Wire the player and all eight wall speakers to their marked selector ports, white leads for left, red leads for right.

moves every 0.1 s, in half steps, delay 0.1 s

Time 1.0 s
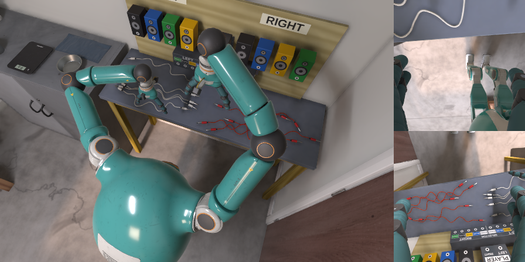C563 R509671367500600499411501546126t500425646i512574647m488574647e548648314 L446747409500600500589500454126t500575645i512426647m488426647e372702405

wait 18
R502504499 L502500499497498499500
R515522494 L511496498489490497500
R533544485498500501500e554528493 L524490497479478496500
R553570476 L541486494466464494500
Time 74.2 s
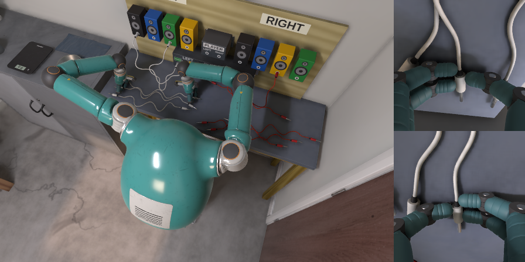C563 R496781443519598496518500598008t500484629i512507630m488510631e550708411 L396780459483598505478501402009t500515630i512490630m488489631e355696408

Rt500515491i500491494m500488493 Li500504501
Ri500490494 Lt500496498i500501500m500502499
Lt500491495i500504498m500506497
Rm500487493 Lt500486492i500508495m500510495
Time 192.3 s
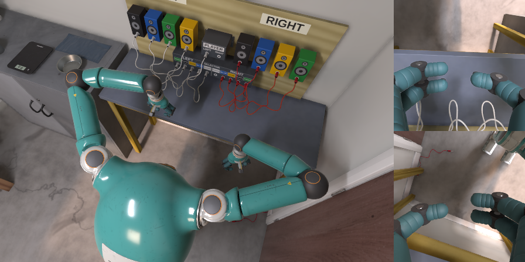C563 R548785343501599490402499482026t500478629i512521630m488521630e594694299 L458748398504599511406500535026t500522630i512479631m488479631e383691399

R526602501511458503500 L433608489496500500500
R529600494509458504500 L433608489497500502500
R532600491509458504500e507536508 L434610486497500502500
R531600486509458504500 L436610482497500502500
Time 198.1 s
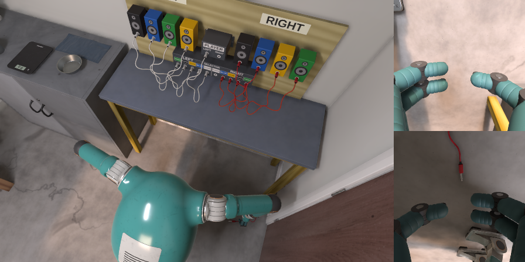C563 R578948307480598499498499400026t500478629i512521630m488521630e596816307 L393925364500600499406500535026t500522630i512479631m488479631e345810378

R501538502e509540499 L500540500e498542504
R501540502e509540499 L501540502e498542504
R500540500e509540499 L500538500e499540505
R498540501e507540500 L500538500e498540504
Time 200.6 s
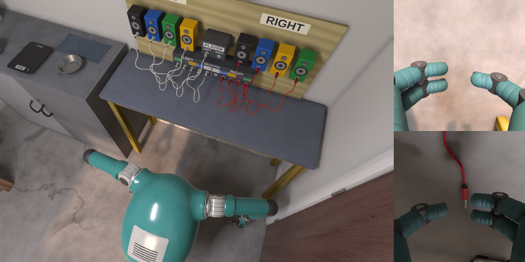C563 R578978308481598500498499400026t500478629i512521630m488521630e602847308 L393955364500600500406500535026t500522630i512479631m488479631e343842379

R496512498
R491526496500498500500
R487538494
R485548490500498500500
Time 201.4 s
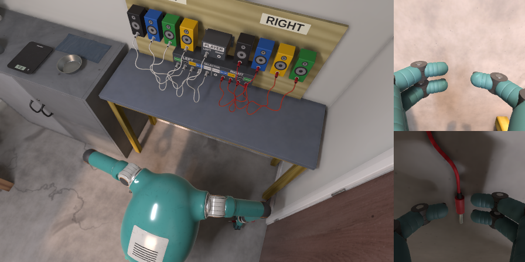C563 R574992306481598499500499400026t500478629i512521630m488521630e596859307 L393955364500600500406500534026t500522630i512479631m488479631e343842379

R499522498
R500516500
hold
R502506503i500501502
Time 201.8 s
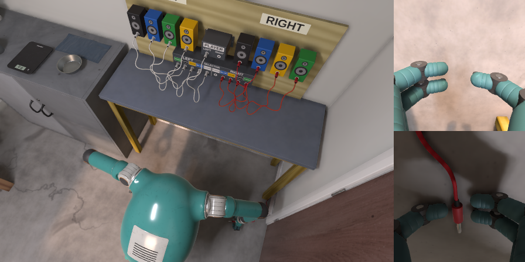C563 R574996305481598499500499400026t500478629i512520628m488521630e593864306 L393955364500600500406500535026t500522630i512479631m488479631e343842379

Ri500501503
Ri500501504
Rt500503501i500499503m500496500
Rt500504501i500497503m500495500
hold
Rt500504500i500497502m500495500
Ri500497502m500495500
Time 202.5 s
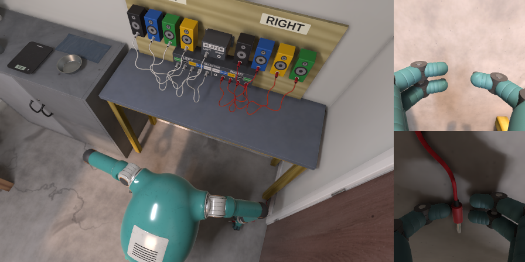C563 R574996305481598499500499400020t500481629i512519629m488517630e593864307 L393955364500600500406500535026t500522630i512479631m488479631e343842379

Rt500503500i500497502m500495500
Rt500503500i500502502m500495500
Rt500503500m500495500
Rt500498500m500495500
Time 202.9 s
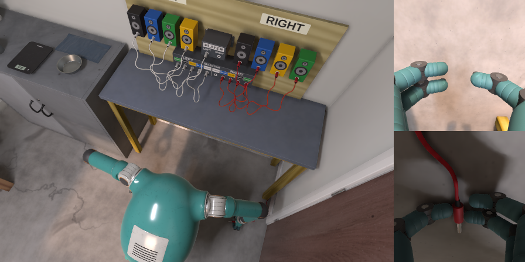C563 R574996305481598499499498400014t500484629i512519629m488512631e593864307 L393955364500600500406500535026t500522630i512479631m488479631e343842379

Rt500501499i500498501m500498499
Rt500506496i500494499m500495496
Rt500511494i500491498m500492494
Rt500511493i500490497m500491494
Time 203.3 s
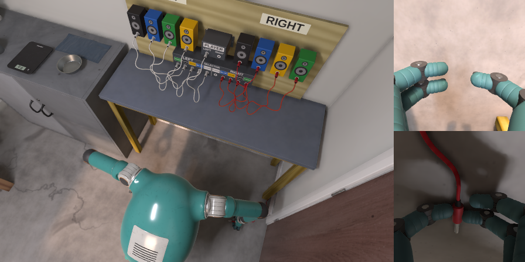C563 R574996305481598499500498400013t500485628i512519628m488510630e593864307 L393955364500600500406500535026t500522630i512479631m488479631e343842379

R500496504t500511495i500492499m500490495
R500484504t500511494i500494499m500489495
R500468500t500510495i500496500m500490496
R498452497t500508496i500497500m500490497
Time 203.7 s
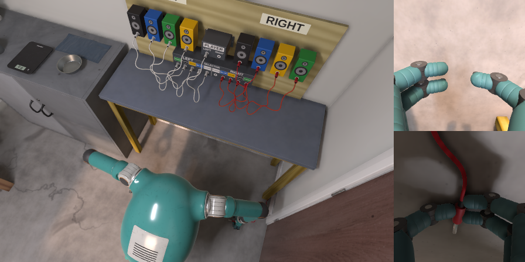C563 R574995305481598499500499400006t500488628i512512627m488510630e594863307 L393955364500600500406500534026t500522630i512479631m488479631e343842379

R498442492m500490496
R496438489t500509495i500496499
R497448490m500489495
R499464494501500502500
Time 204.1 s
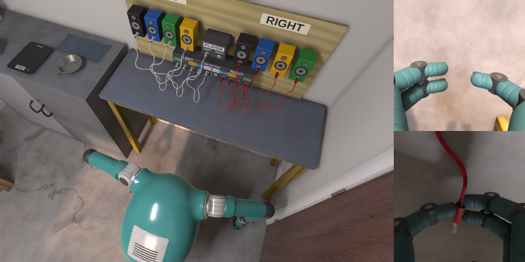C563 R573983304481598499500499400006t500488629i512512629m488509631e600852305 L393955364500600500406500535026t500522630i512479631m488479631e343842379

R498482497
R499494498
hold
hold
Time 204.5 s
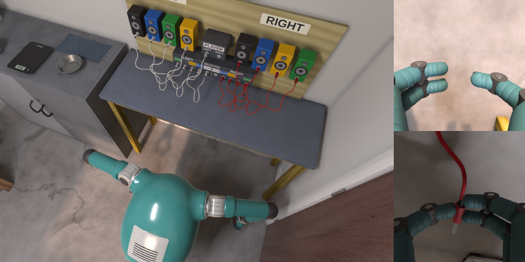C563 R573978303481598499500499400006t500488629i512512629m488509631e602847304 L393955364500600500406500535026t500522630i512479631m488479631e343842379

hold
hold
R500498500 L500498500
R500492500e501492509 L500492500e496492493
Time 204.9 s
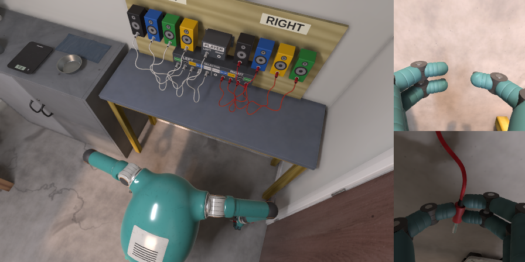C563 R573978303481598499500499400006t500488629i512512629m488509631e602847304 L393955364500600500406500535026t500522630i512479631m488479631e343842379

R501482502e499482510 L498482501e495484487
R500474500e498474504 L500474500e495476487
R500464500e498464501 L500464500e495468487
R500456500e500456500 L500456500e494460490
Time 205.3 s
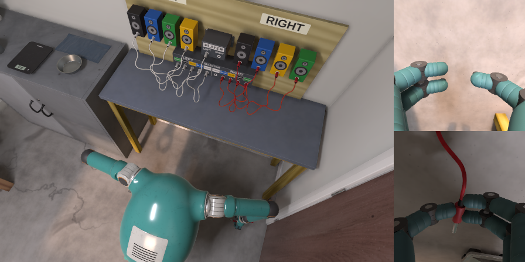C563 R573973303481598499500499400006t500488629i512512629m488509631e601844305 L393950364500600500406500535026t500522630i512479631m488479631e342839377

R501450502e500450500 L501450502e495454491
R501452502e497452499 L501452502502502499500e496456489
R501454502502500499500e496454500 L499456503e496456489
R500458500e494456501 L500458500e497460488
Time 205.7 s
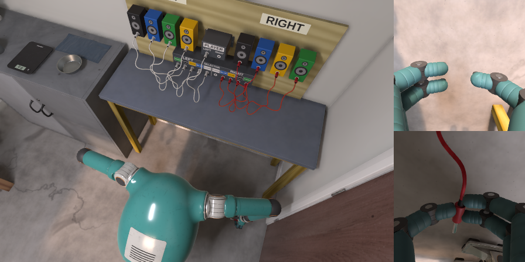C563 R573962303481598500500500400006t500488629i512512629m488509631e601833305 L393939365500600500406500535026t500522630i512479631m488479631e340829375

R501458502e493456500 L500458500e497460488
R501458502e493456500 L500458500e497460488
R498460501e493458500 L500462500e497462488
R500462500e493462500 L500464500e499464487
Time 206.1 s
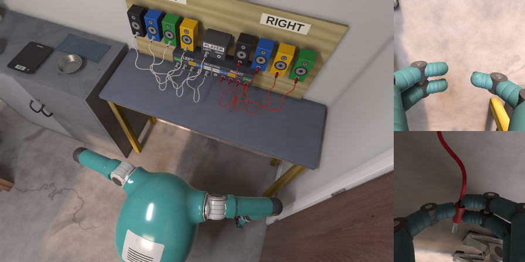C563 R573953304481598500500500400006t500488629i512512629m488509631e600823305 L393930365501600501406500535026t500522630i512479631m488479631e340820372

R500460500e493458500 L500460500e497462488
R500460500e493460500 L500460500e497462488
R500464500e493462500 L500462500e498464489
R500464500e493464500 L500464500e498466489
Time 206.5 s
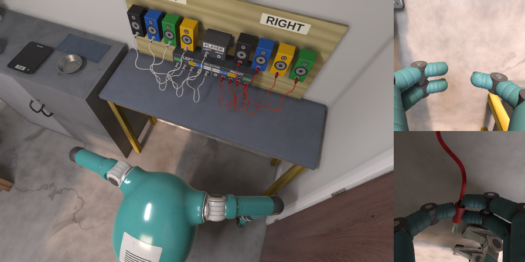C563 R573944304481598500500500400006t500488629i512512629m488509631e599814305 L393921365501600501406500535026t500522630i512479631m488479631e339811369

R500464500e493462500 L500464500e498466489
R500462500e493460500 L498462501e499464491
R499462498e493462500 L498464501e499464491
R500462500e493460500 L500464500e499464491
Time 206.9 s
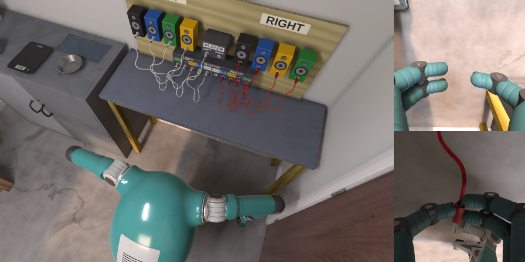C563 R573936304481598500500500400006t500488629i512512629m488509631e597806304 L393913365500600501406500535026t500522630i512479631m488479631e339803367

R499460498e495458499 L502458499e499462491
R499460498e495460499 L500460500e499462491
R499458498e496458500 L499460498e498462489
R500460500e496460500 L499460498e499464491
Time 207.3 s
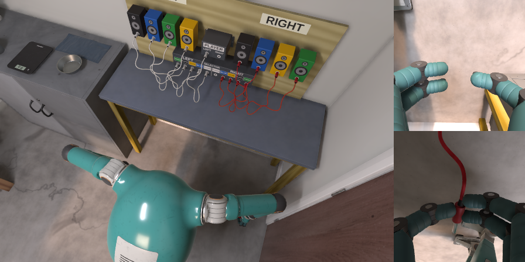C563 R573927304481598500500500400006t500488629i512512629m488509631e596797304 L393904365501600500406500535026t500522630i512479631m488479631e338795365

R500464500498500501500e496462500 L500462500e498466492
R499464498e496464500 L500464500e498468492
R499466498e495464499 L499466498498498501500e499468491
R499472498e492470498 L499472498e501472490
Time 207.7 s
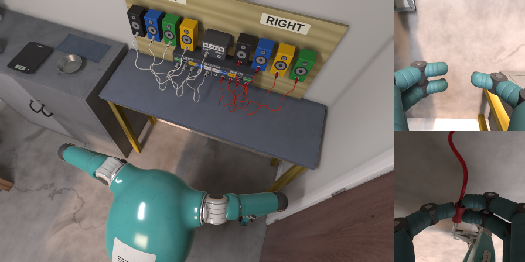C563 R573919304481598500500500400006t500488629i512512629m488509631e595788304 L393896365500600500406500535026t500522630i512479631m488479631e338787363

R501482497e495480499 L499482498e500482493
R499490498e497490499 L501490497e499492494
hold
R500498500
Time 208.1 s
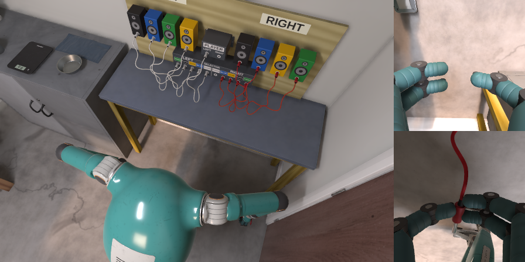C563 R573916303481598499500499400006t500488629i512512629m488509631e594784304 L393892364500600500406500535026t500522630i512479631m488479631e338783361

L500500500
hold
hold
R501494502 L499494503
R502484503e501484502 L499484503e497486495
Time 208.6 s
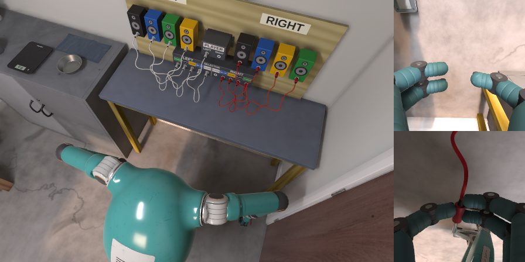C563 R573916303481598499500499400006t500488629i512512629m488509631e594784304 L393892364500600500406500535026t500522630i512479631m488479631e338783361

R502470503e498470501 L502470503e497474490
R500458504e498456501 L501458502e497464490
R499448503e501448502 L501448502502500499500e496456493
R499452503e500452500 L501452502e497458495
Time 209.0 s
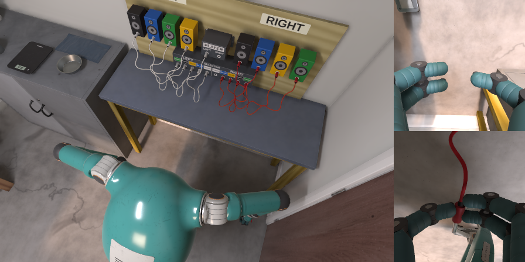C563 R573909304481598500500500400006t500488629i512512629m488509631e594777304 L393886365500600500406500535026t500522630i512479631m488479631e337778360

R501458502502500499500e499458498 L501460502e499462494
R500460500e497460499 L500462500e499464494
R501460502e497460499 L500460500e499464494
R501460502e497460499 L501460502e499464494
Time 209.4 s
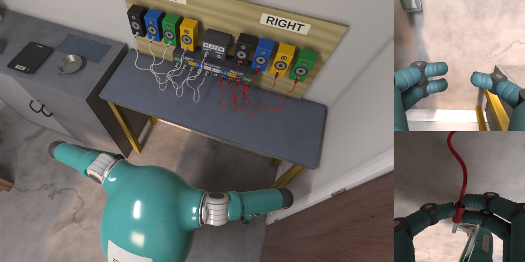C563 R573899304481598500500500400006t500488629i512512629m488509631e594767304 L393876365501600501406500535026t500522630i512479631m488479631e336769359

R500462500e496462498 L501462502e499466494
R500462500e496462498 L500462500e499464494
R502462499e495462496 L499464498e500466493
R499464498e492464495 L499464498e501466490
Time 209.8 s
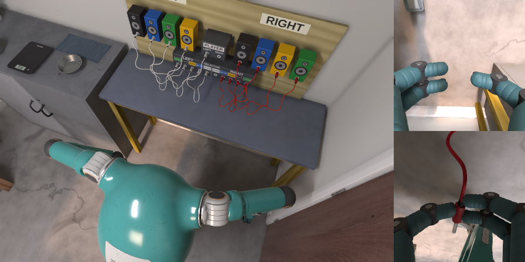C563 R574891305481598500500500400006t500488629i512512629m488509631e593758303 L394867366501600501406500535026t500522630i512479631m488479631e336761357

R498470497e489468493 L498468497e502470487
R498480492498500501500e488480491 L497480495498500501500e503478486
R498494492e492494495 L499494494
Re497502499 L500502496
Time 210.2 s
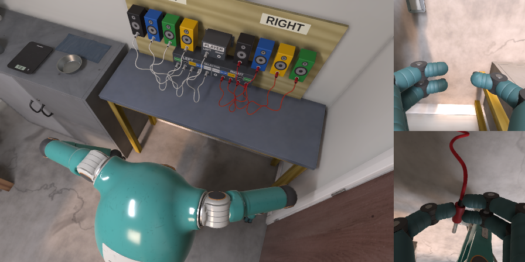C563 R573884304481598500500500400006t500488629i512512629m488509631e591752302 L393861365500600500406500535026t500522630i512479631m488479631e336754355

R497500499
R502496503500500500500
hold
hold
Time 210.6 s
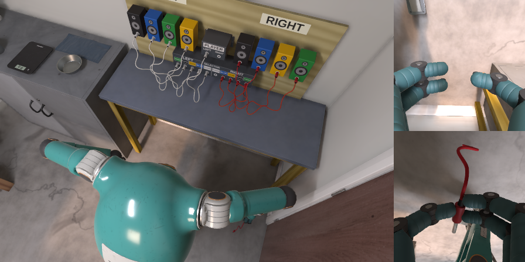C563 R573884303481598499500499400006t500488629i512512629m488509631e590752301 L393861364500600500406500535026t500522630i512479631m488479631e336754354

hold
hold
hold
hold
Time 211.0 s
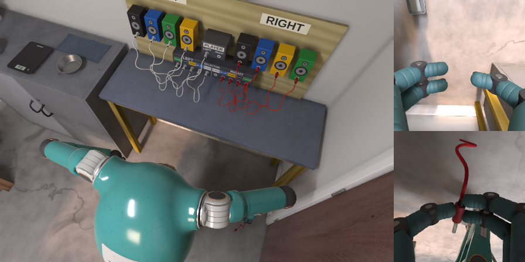C563 R573884303480598499500499400006t500488629i512512629m488509631e590752302 L393861364500600500406500535026t500522630i512479631m488479631e336754354

hold
hold
hold
hold
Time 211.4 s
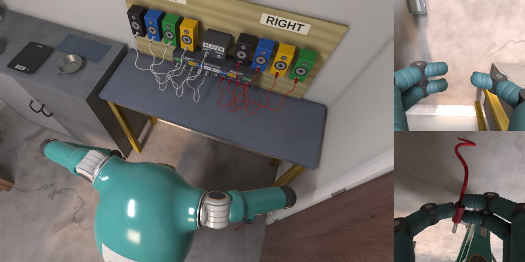C563 R573884303480598499500499400006t500488629i512512629m488509631e590752302 L393861364500600500406500535026t500522630i512479631m488479631e336754354

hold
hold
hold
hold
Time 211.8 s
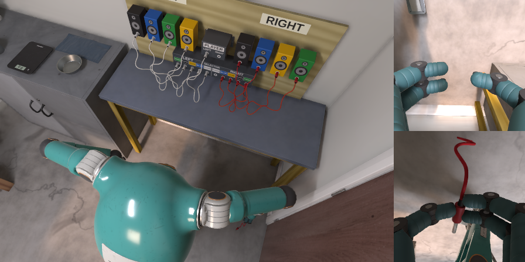C563 R573884303480598499500499400006t500488629i512512629m488509631e590752302 L393861364500600500406500535026t500522630i512479631m488479631e336754354

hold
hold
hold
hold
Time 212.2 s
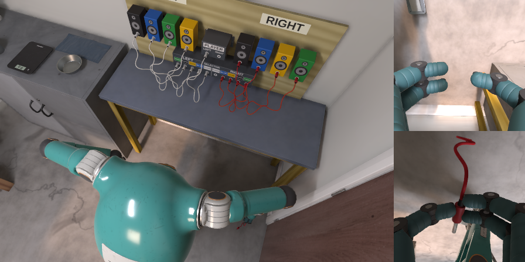C563 R573884303480598499500499400006t500488629i512512629m488509631e590752302 L393861364500600500406500535026t500522630i512479631m488479631e336754354

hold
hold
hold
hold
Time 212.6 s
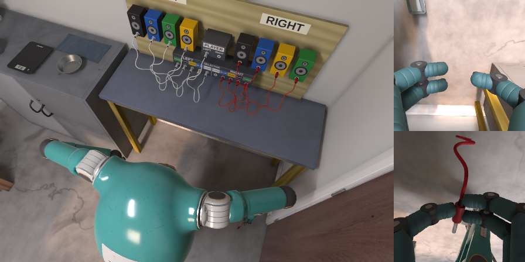C563 R573884303480598499500499400006t500488629i512512629m488509631e590752302 L393861364500600500406500535026t500522630i512479631m488479631e336754354

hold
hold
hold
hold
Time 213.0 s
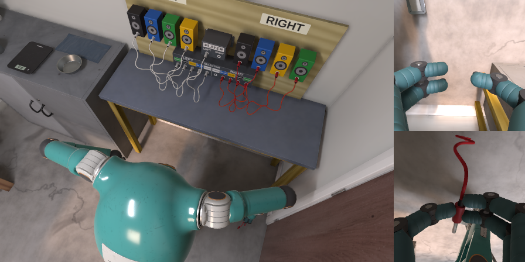C563 R573884303481598499500499400006t500488629i512512629m488509631e591752302 L393861364500600500406500535026t500522630i512479631m488479631e336754354

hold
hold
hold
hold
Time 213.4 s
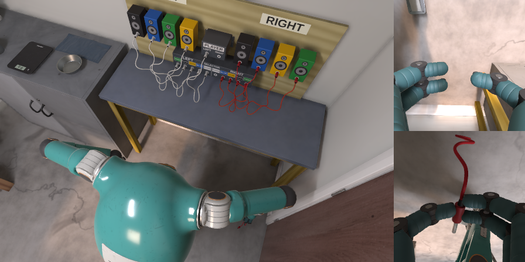C563 R573884303481598499500499400006t500488629i512512629m488509631e591752302 L393861364500600500406500535026t500522630i512479631m488479631e336754354

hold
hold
R499492505502502499500
R500482512504506495500
R499468522508510493500
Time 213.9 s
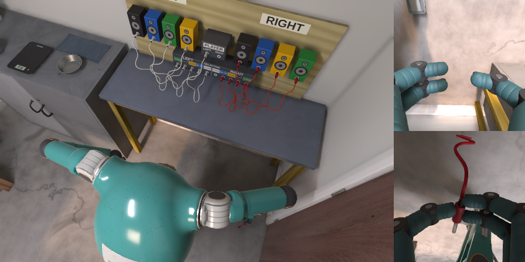C563 R573883304481598500499500400006t500488629i512512629m488509631e591751302 L393861364500600500406500535026t500522630i512479631m488479631e336754354

R497452530509512492500
R492438537508516490500
R487424545507518489500
R481410553506520490500e509424527
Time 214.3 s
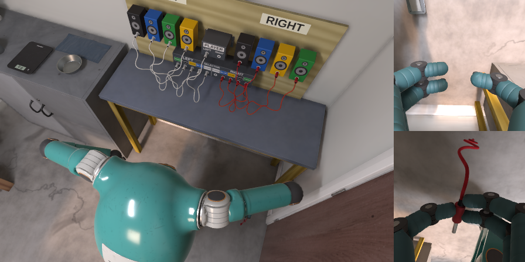C563 R572872311489599508489507401006t500488629i512512629m488509631e594742303 L393861364500600500406500535026t500522630i512479631m488479631e336754354

R476400558502520492500t500511493i500494497m500488494e507418519
R473390560498520492500t500513492i500493497m500487493e504412511
R470382562496518493500t500514491i500492496m500486492e504408500
R469374561495518496500e503416482
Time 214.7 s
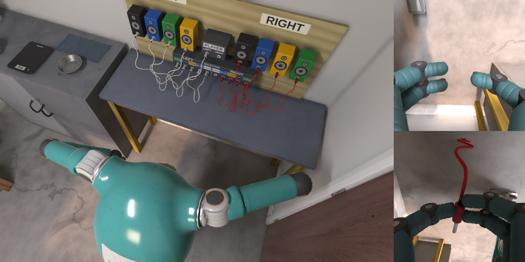C563 R567849325498599510474509404005t500488629i512511629m488509631e595724307 L393861364500600500406500535026t500522630i512479631m488479631e336754354

R471368561496518500500e506426455
R475362556497518502500e508440430
R482358552498516501500e506450424
R490356546503516501500
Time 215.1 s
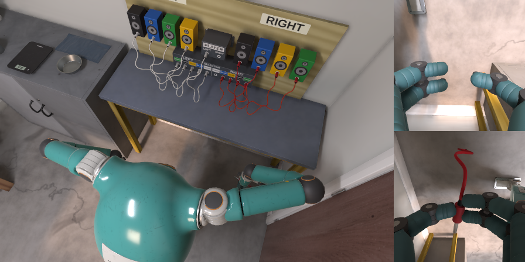C563 R561819337500600508462507408005t500488629i512511629m488509631e597707298 L393861364500600500406500535026t500522630i512479631m488479631e336754354

R497354541507516503500
R503352536509516504500
R508350533509516504500
R514348527512514505500
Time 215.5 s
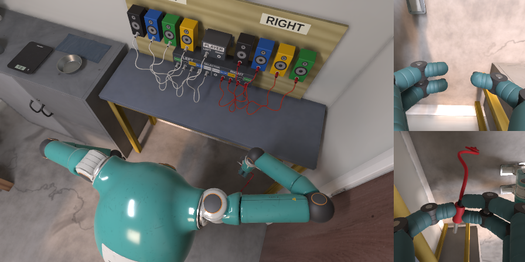C563 R561787346499599513451511413005t500488629i512511629m488509631e596697281 L393861364500600500406500535026t500522630i512479631m488479631e336754354

R519346524515514502500
R521344520515514502500
R525342518515514502500
R525340515518514503500
